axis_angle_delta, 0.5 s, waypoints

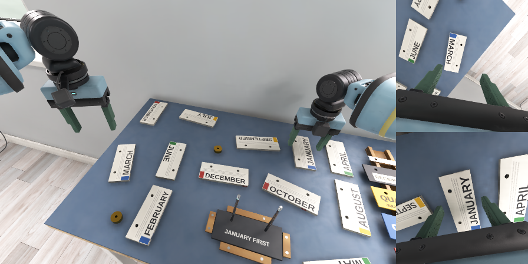R 632 -342 791, 0 0 -100, -23 -97 0, 75. L 573 255 925, -1 0 -100, -9 100 0, 75. Base. Head 0 44. Camera 218 0 1244, 72 0 -69, 0 -100 0

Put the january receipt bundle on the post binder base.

right position: 0.1 0.0 -1.5; rotation: -0.77 0.13 0.62 0.5
left position: 0.0 0.0 0.0
base: 0.0 0.0 0.0
